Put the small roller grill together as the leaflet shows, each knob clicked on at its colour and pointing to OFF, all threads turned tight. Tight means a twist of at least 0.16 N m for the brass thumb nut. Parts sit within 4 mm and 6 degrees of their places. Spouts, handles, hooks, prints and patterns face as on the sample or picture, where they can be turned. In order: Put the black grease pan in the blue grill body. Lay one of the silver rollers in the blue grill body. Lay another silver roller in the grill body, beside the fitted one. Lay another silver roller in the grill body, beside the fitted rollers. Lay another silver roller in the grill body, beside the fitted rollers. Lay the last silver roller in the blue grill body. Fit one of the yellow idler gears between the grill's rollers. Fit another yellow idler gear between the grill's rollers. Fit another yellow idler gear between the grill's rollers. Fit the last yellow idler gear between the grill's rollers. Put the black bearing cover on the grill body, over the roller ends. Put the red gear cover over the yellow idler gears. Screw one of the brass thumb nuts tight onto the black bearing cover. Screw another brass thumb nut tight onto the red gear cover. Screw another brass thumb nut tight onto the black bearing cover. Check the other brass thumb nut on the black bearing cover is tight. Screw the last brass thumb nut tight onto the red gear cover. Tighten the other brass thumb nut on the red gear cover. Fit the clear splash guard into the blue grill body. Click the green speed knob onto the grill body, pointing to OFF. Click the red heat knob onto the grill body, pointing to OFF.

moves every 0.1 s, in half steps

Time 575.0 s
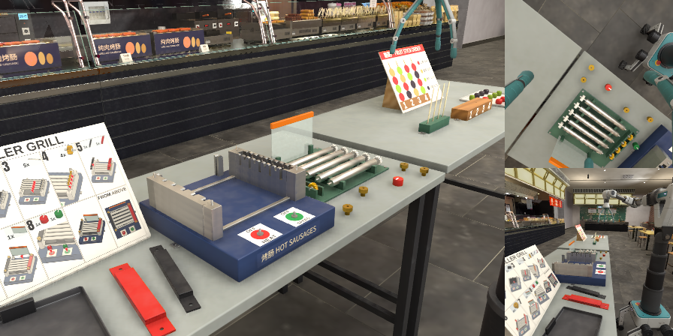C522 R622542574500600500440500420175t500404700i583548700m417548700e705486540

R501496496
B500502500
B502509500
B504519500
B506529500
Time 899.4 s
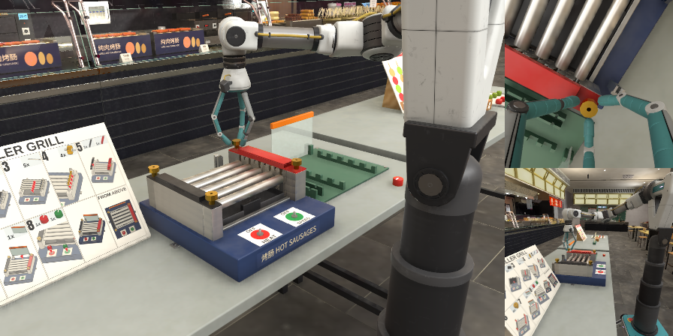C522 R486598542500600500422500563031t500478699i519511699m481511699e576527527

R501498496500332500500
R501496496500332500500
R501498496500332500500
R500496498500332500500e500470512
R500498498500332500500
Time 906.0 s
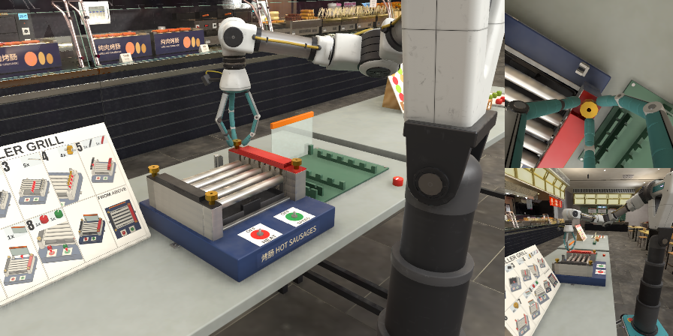C522 R486598541500600500561500579028t500479699i518509699m483511699e575536522

R500496498500334500500t500499500i502502500
R500496498500334500500m498500500e509462523
R501496496500332500500
R502496498500332500500
R501498496500332500500t500499500
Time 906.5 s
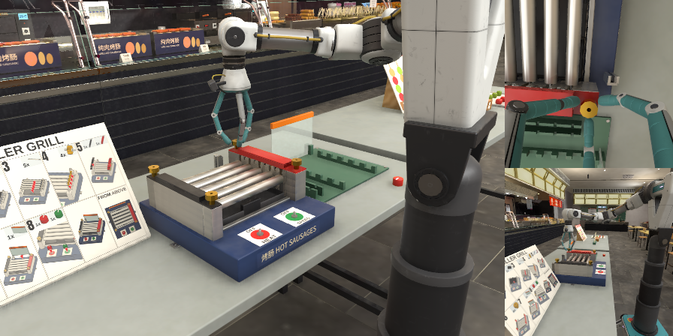C522 R486598541500600500456500590031t500478699i519511699m481511699e576529526

R500498498500332500500
R500498498500334500500e504468515
R501498496500332500500
R500496498500332500500
R503496496500332500500
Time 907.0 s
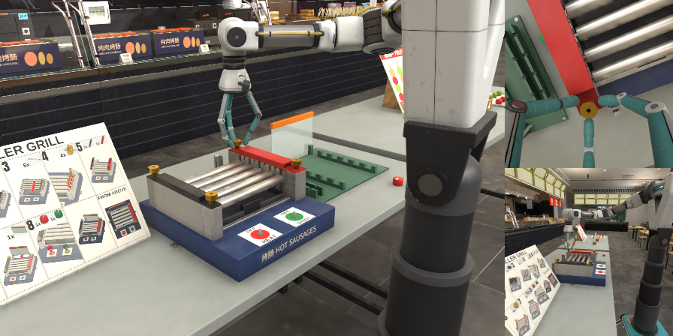C522 R485598542500600500400500500032t500477699i519511699m481511699e577524528

R502496498500332500500
R501498496500332500500
R501496496500332500500e499472510
R501498496500332500500
R500496498500332500500
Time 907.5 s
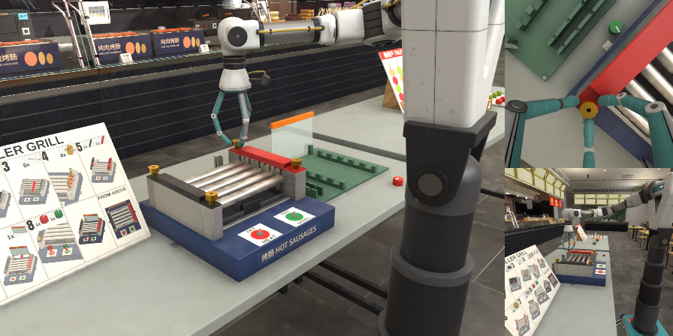C522 R486598541500600500457500410032t500477699i519511699m481511699e577519530

R500498498500332500500
R500496498500334500500
R501496496500334500500
R501496496502332500500e501478506
R500496498502332502500
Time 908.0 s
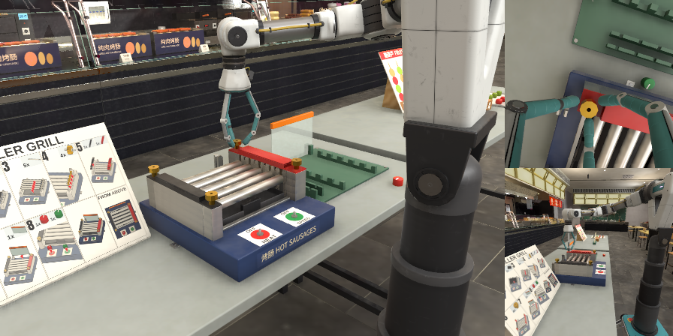C522 R485598541500600500562500422032t500477699i519511699m481511699e576516531

R502498498500332500500
R501498496500340500500
R501498496500382500500
R501498496500430500500
hold
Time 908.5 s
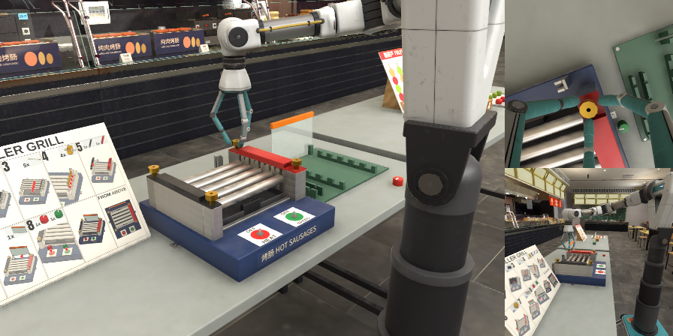C522 R486598541500600500600500493032t500477699i519511699m481511699e576513532

hold
hold
hold
R500496498500502500500t500501500i498499500m502499500
R501496496500508500500t500507500i496498500m504498500
R501496496500526500500t500509500
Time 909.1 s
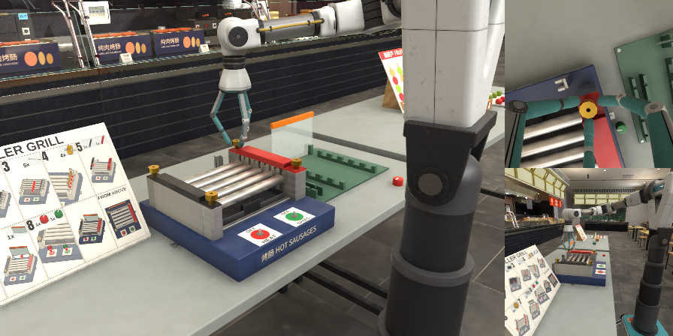C522 R486598542500600500600500495028t500479699i518510699m482510699e576513532

R501498496500548500500t500504500i496498500m504498500
R501498496500588500500t500498500i496498500m504497500e502506498
R502498498500622500500t500501500i499500500m500499500
R502498498500648500500t500508498i492496497m507495497
R500498498500660500500t500515495i483491493m516490493
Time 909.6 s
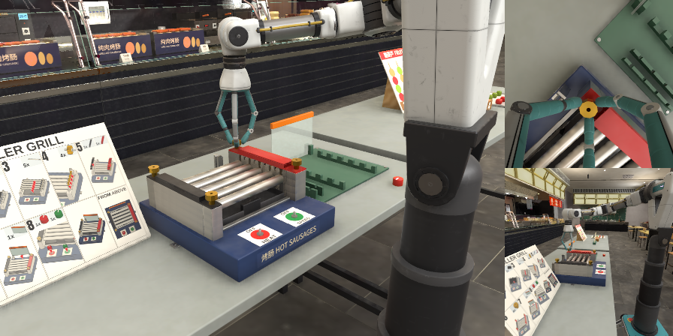C522 R486598541500600500581500441022t500482700i515508699m485509700e577514532

R501498496500666500500t500519493i478487490m523486490
R501498496500668498500e499518494
R503498496500668498500m522487491
R503496496500668498500m522488491
R503498496500668500500
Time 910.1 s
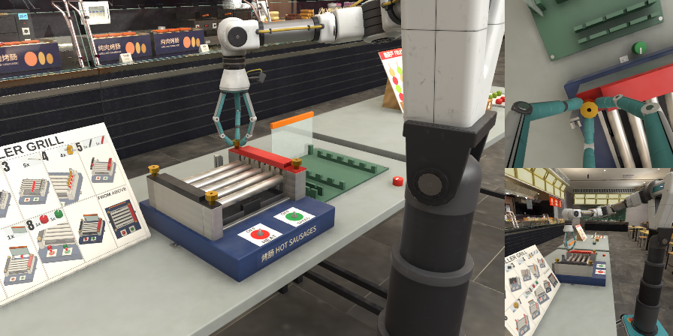C522 R485598542500600500483500402019t500484699i514508699m486508699e577518531

R503496496500668500500e501518494
R501498496500668500500
R501498496500668500500
R501496496500668500500
R501496496500668500500
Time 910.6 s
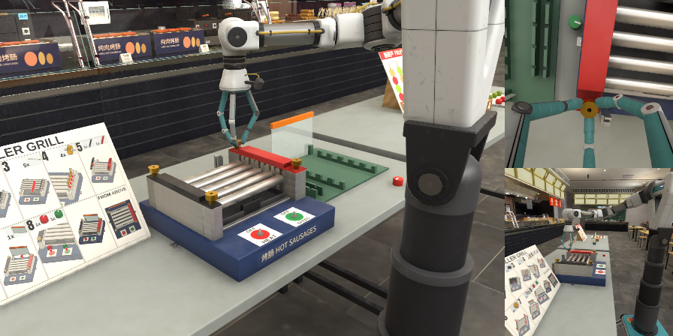C522 R486598542500600500404500473019t500485698i514508699m486509699e577522529

R501496496500668500500e499524490
R501498496500668500500i478488491m522489491
R501496496500668500500
R501498496500668500500
R500496498500668500500e496526487
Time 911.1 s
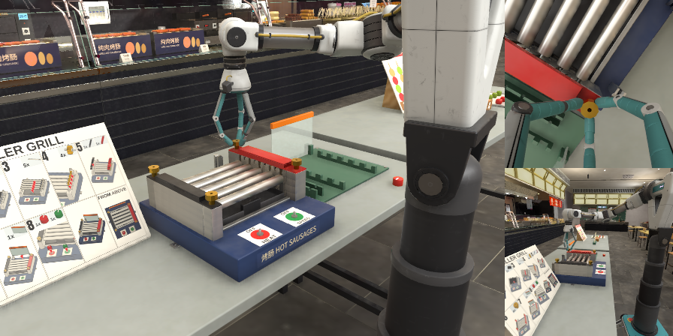C522 R486598541500600500434500575019t500485698i514508699m486509699e577528527

R500498498500668500500
R500496498500668500500
R500498498500668500500
R500498498500668500500e493532481
R500498498500668500500
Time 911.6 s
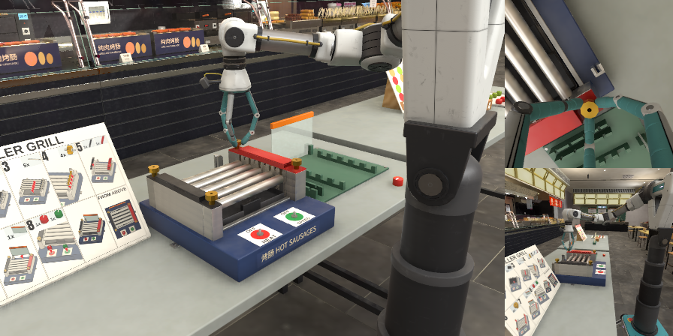C522 R486598541500600500538500592019t500485698i514508699m486509699e575534523

R500498498500668500500
R500498498500660500500
R502498498500618500500
hold
R502498498500530498500
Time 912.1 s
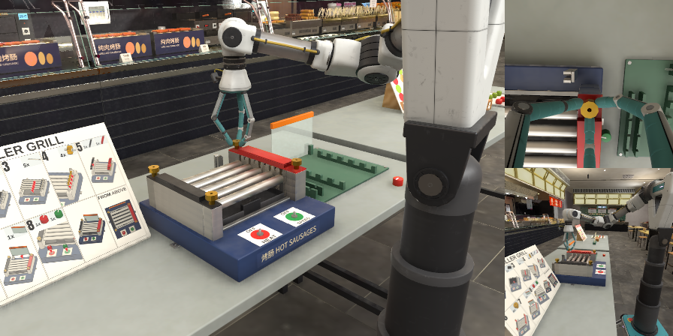C522 R485598541500600500597501525019t500484698i514508699m486509699e574540519

hold
hold
hold
R502496498500496500500t500513496i483492494m517492494
R502498498500492500500t500504499i494497498m506497498
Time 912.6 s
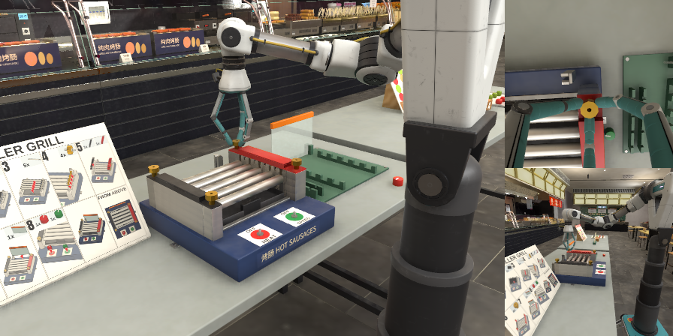C522 R485598541500600500598500521019t500484698i514508699m486509699e573540519

R502498498500486500500t500499500i501500500m499500500
R502498498502472500500t500499500i501501500m499501500e507486511
R500498498502434500500t500499500i502501500m499501500
R500498498500394500500t500499500i502501500m499502500
R501496496500364500500t500498500i502501500m499502500
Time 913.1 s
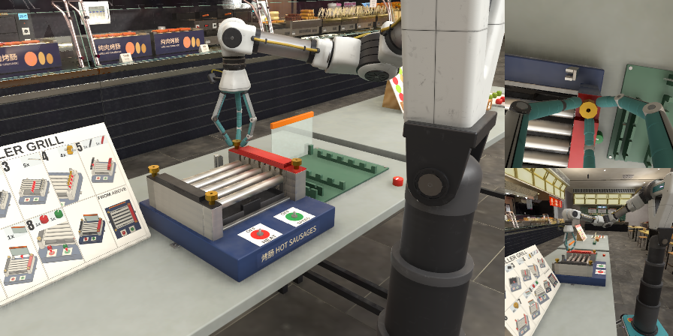C522 R486598542500600500588499548025t500481699i517509699m484510699e574538521

R501496496500350500500t500498499
R501496496500344502500m499500500e511464524
R500496498500342502500t500499500i501501500m499500500
R501498496500340500500t500499501m498500500
R501496496500340500500t500499501i501501500
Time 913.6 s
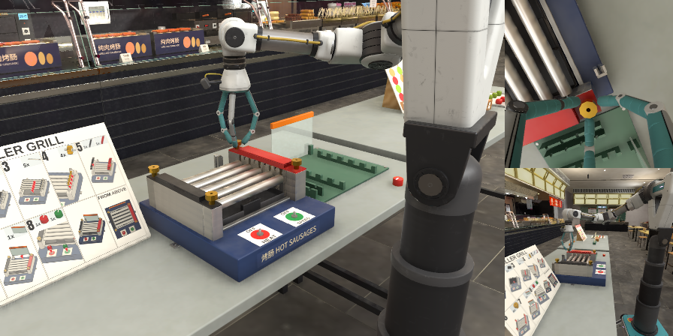C522 R485598542500600500505500600030t500479699i518511699m482511699e576531525

R501496496500340500500t500499501
R501496496500342500500i501500500e504466517
R502498498500342500500
R502496498500340500500
R500498498500340500500
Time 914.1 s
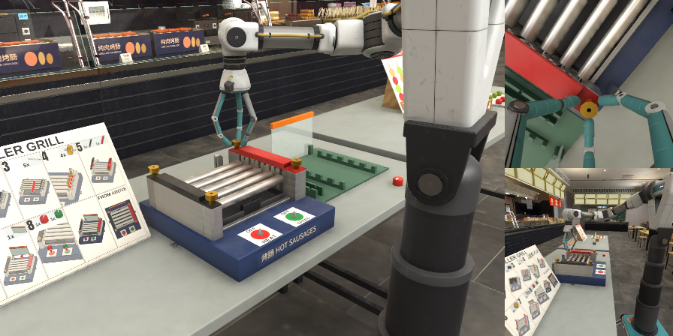C522 R486598542500600500415500553031t500478700i519511699m481512699e577526528

R501498496500340500500
R501498496500340500500
R500496498500340500500e499472510
R501496496500340500500
R500496498500340500500
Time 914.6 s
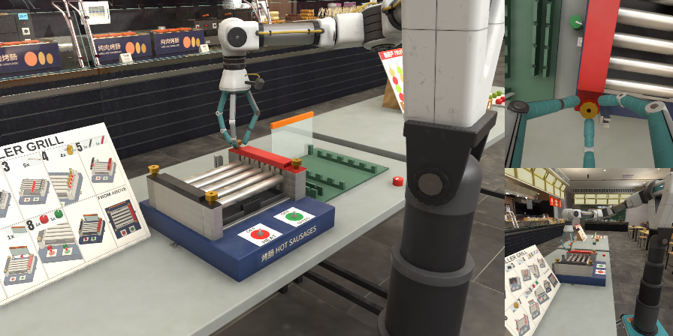C522 R485598542500600500413500451031t500478700i519511699m481512699e577521529

R501498496502340500500
R500496498502348500500
R501498496500388500500
R502496498500434500500
hold
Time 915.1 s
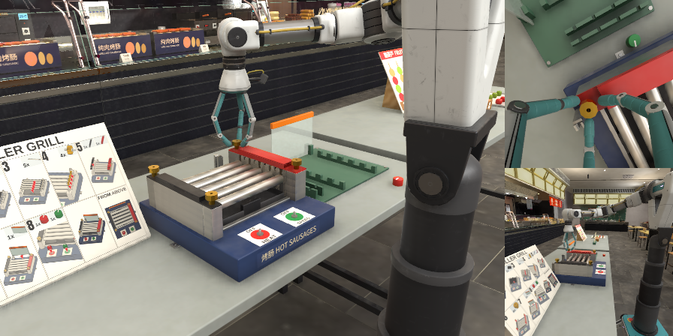C522 R486598541500600500483500402031t500478700i519511699m481512699e576518530

R500496498
hold
hold
R501498496500502500500t500503500i498499500m502498500
R501498496500506500500t500505500i496498500m504497500
R501498496500514500500t500505500
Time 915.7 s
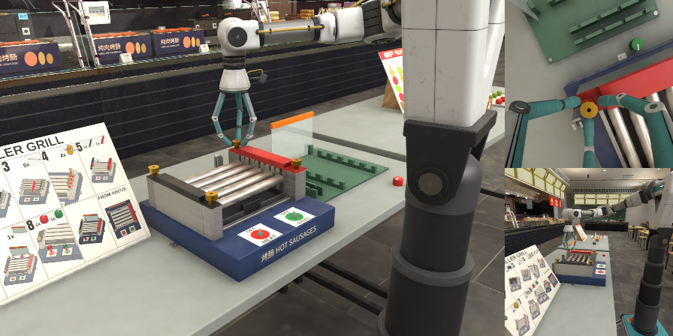C522 R486598542500600500486500401027t500481700i518510699m483510699e577518531

R501496496500528500500t500505500i496498500m504498500
R501496496500564500500t500501500i496498500m504498500e500504500
R501498496500604500500t500502499i498499499m501499499
R501498496500634500500t500509497i490495497m509494497
R500498498500650500500t500516494i482491493m517489493
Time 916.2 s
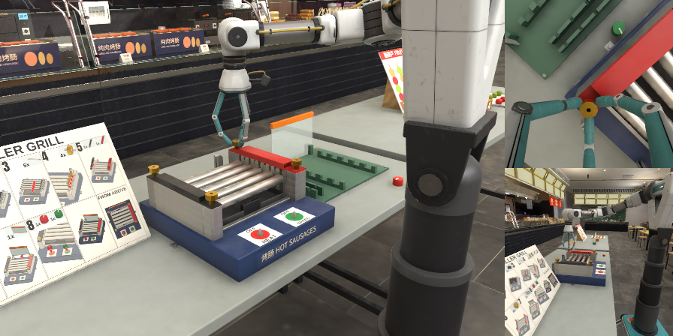C522 R486598541500600500443500418022t500483700i516508699m485509699e577519530

R500498498500656500500t500519493i477488491m522486491
R501496496500658500500e499520492
R501496496500658498500
R500496498500658498500
R500496498500660500500m521485490
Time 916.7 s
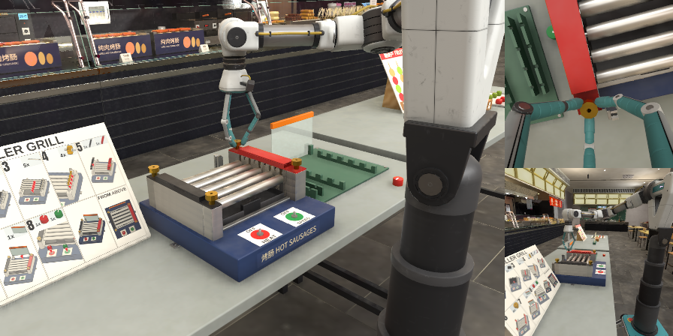C522 R486598541500600500400500508019t500485699i515508699m486509699e577524528

R500496498500660500500e499522490
R500496498500660500500
R500496498500660500500
R500496498500658500500
R501496496500658500500
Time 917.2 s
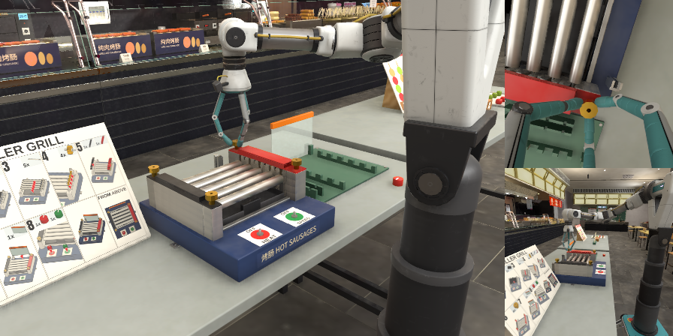C522 R485598541500600500458500591019t500484699i515508699m486509699e576529526

R502496498500658500500e496528485
R503496496500660500500
R503496496500660498500
R503496496500660498500i477490491m520485491e491530481
R503496496500660498500
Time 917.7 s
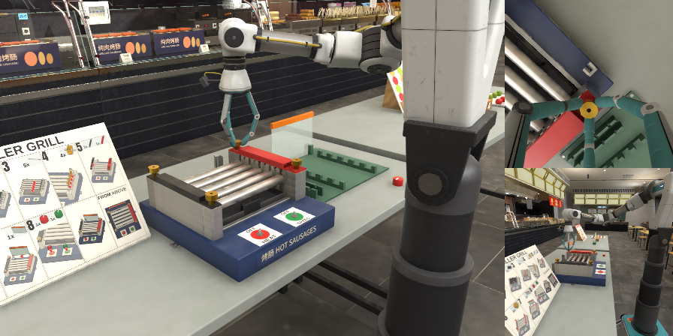C522 R485598542500600500559500581019t500484699i515508699m486509699e575535522

R503496496500652500500
R503496496500612500500
hold
Ri479487491
hold
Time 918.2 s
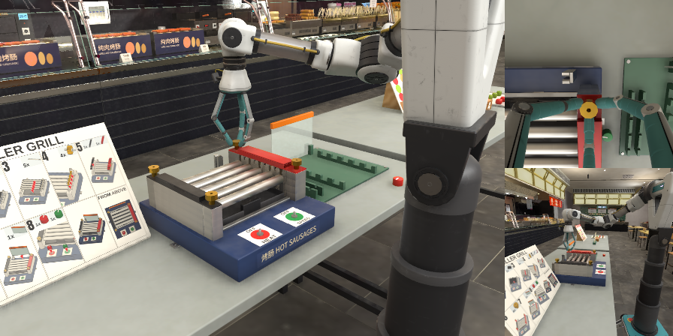C522 R485598542500600500597500524019t500484699i514509699m486508699e574540519

hold
hold
R501496496500498500500t500513496i483491493m515489493
R501496496500494500500t500504499i494497498m505496498
R501496496500486500500t500499500i501500500m499500500
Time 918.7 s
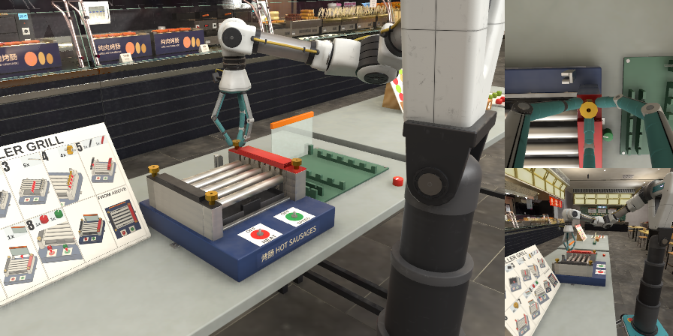C522 R485598542500600500597500525021t500483699i515509699m486509699e574540519

R501496496502472500500t500499500i501501500m499501500
R501496496502434500500t500498500i501501500m499501500
R501498496500392500500t500498500i502501500m498501500e509470521
R500498498500360500500t500497500i503501500m498502500
R500496498500344500500i502501500
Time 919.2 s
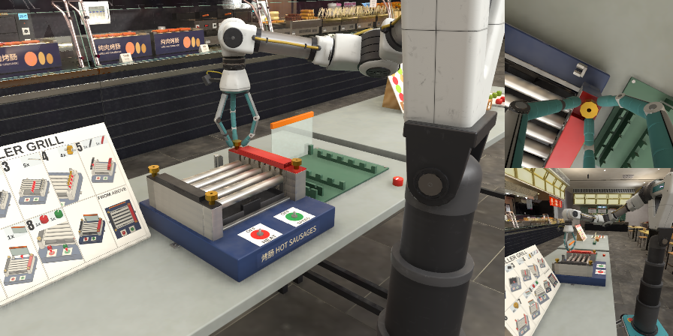C522 R485599541500600500568500574028t500479699i518511699m483511699e575536522

R502496498500338500500m498501500
R501496496500334500500t500499500i501500500e507460523
R501498496500334500500m498500500
R500498498500334500500t500499500
R500498498500334500500
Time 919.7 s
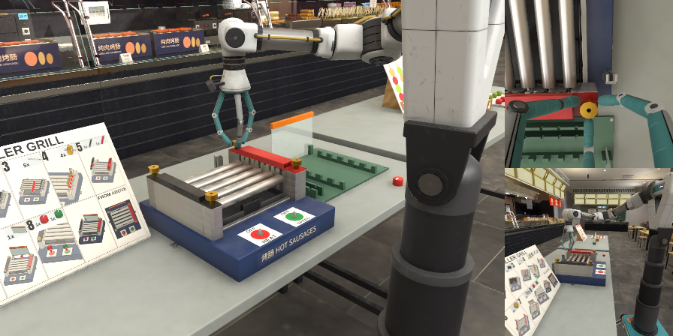C522 R485599541500600500465500594032t500478699i519511699m481511699e576529526

R502496498500332500500
R502496498500332500500
R501496496500340500500
R501496496500382500500e501476510
R501498496
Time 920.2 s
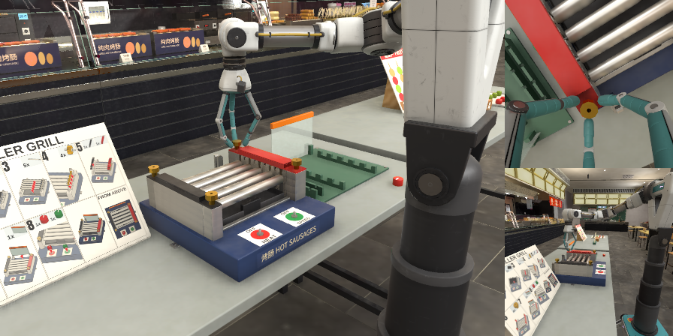C522 R485598541500600500402500521032t500478699i520511699m480511699e577525528

hold
hold
hold
hold
Rt500502500i497499500m502499500
R500500498500502500500t500504500i496498500m504498500
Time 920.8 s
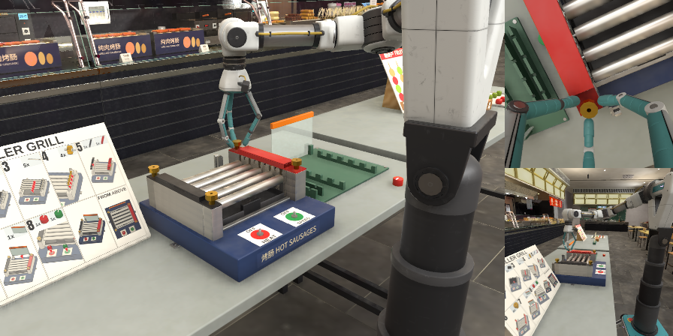C522 R486598541500600500401500514030t500479699i518510699m481511699e577523529

R500500498500514500500t500504500i496498500
R501500496500528500500t500504500i496498500m504498500
R501498496500544500500t500504500i496498500m504498500
R501498496500556500500t500499500i499500500m504498500
R501498496500562500500t500506498i492496497m507495497
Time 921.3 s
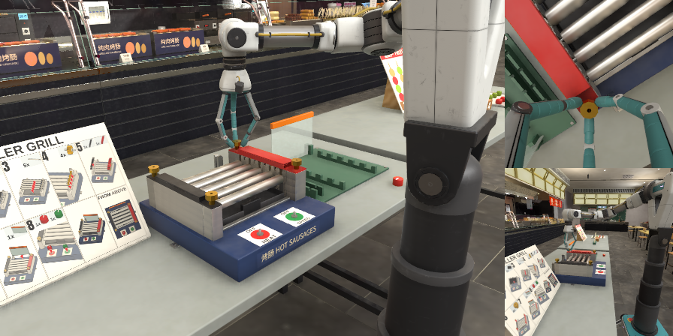C522 R486599541500600500407500536023t500481700i516508700m485509700e577524528

R501498496500566500500t500517494i478488491m521487491
R500498498500566500500t500528489i466481483m532480483
R500496498500566500500t500529488i463481481m535478481
R500496498500564500500t500527489
R500496498500564500500t500519493i471490488m524481488
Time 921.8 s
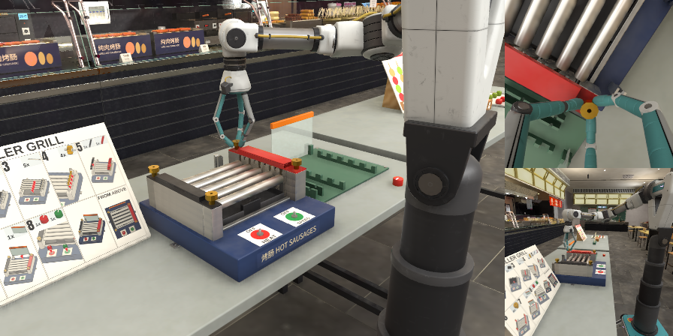C522 R486599541500600499431500573018t500485698i515504699m488510698e577527527

R500496498500564500500t500518494i472492489m521481489
R500496498500564500500i471492489m521480489e498506498
R500496498500564500500i471492489
R500496498500566500500
R501496496500566500500
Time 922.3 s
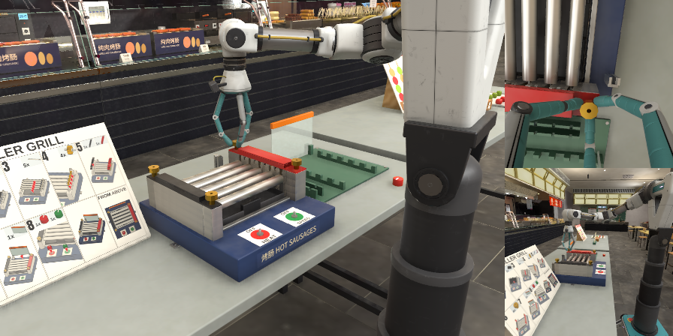C522 R485599541500600499468500595019t500484698i515506699m487510699e576529526

R501496496500566500500t500520493i469492488m523479488
R500496498500564498500t500523491i466490485m527477485
R500496498500564498500t500525490i462488483m530475483
R500496498500564500500t500527489i460488481m531474482
R503496496502564500500
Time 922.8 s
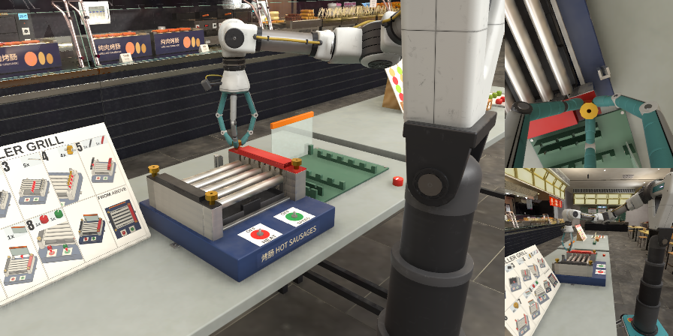C522 R485599541500600499511501599018t500485698i515505699m488510699e576532525

R503496496502554500500i460489482m531473482
R502496498500540500500
R500496498500530500500t500526490i458492482m529470482e498500500
R500496498500526500500
R500498498500500500500i457494481m527469482
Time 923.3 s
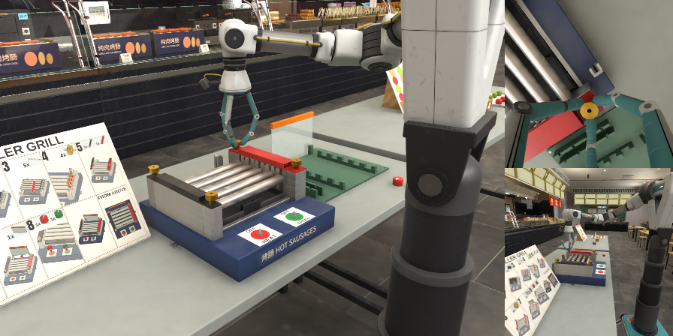C522 R485599541500600500535500594018t500485698i515504699m489511698e576533524

hold
Ri457495481m527468482
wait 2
R503496496t501524490i459492481m529471482
Rt500512496i481495493m514486493
R503494496t500499500i500500501m500500501
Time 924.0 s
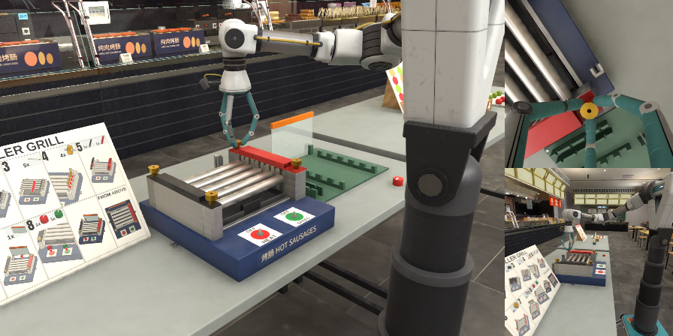C522 R485599541500600500530500595018t500485698i515504699m488511699e576533524

R503492496i500501500m499500500
R501492496t500499500i500502500m498500500
Rt500499499i500502499m497500499
Rt500497500i501502500m497501500
Rt500497500i501502499m497501500
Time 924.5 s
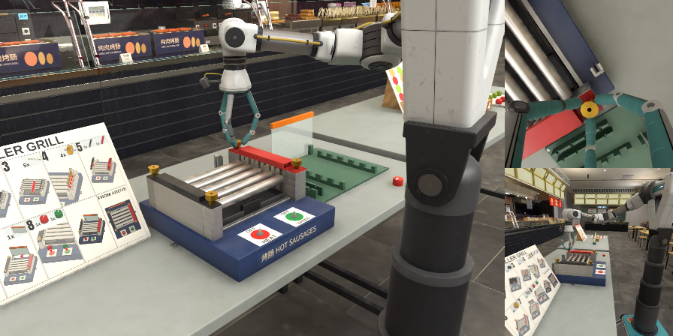C522 R486598541500600500530500595025t500482698i519506699m485512699e576533524

Rt500498500
Rt500501500
Rt500500501i501502500m498500500
R500492498t500498501i501503501m498500500
R503474496500496500500t500497501i501503501m497499500
R507450491500488500500i501503501
R526438473500464500500
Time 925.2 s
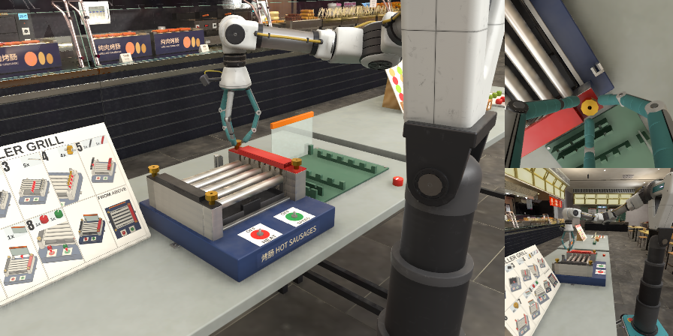C522 R486596541500600499529501596032t500478699i520510699m481512699e576532525

R547436450502438500500t500499500i500501500
R571450427502406500500
R587464413500384500500
R594480406500370498500
R594490406500364498500
